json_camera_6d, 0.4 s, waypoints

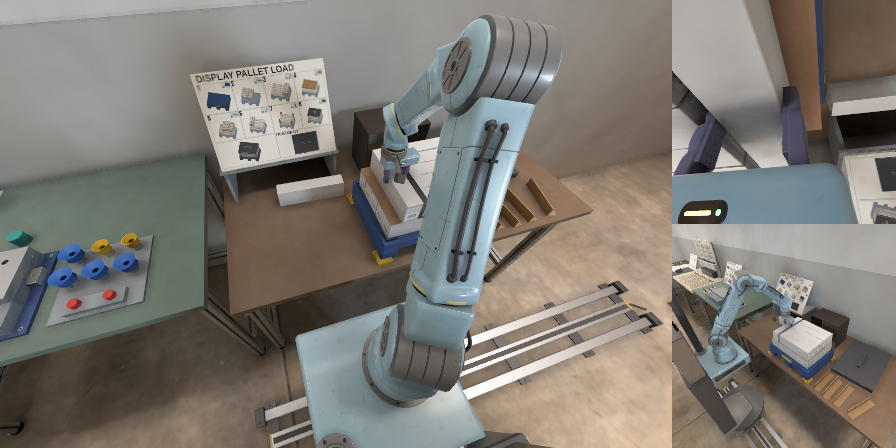R 158 -138 773, 0 60 80, -96 23 -17, 48. Base. Camera 771, 0 -60 -80
{"arm": {"position": [0.158, -0.138, 0.773], "rotation": [0.286, 0.765, -0.577, -0.958, 0.228, -0.173], "gripper": 0.048}, "base": [0.000, 0.000, 0.000]}

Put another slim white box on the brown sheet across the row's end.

{"arm": {"position": [0.156, -0.138, 0.774], "rotation": [0.286, 0.765, -0.577, -0.958, 0.228, -0.173], "gripper": 0.063}, "base": [0.000, 0.000, 0.000]}
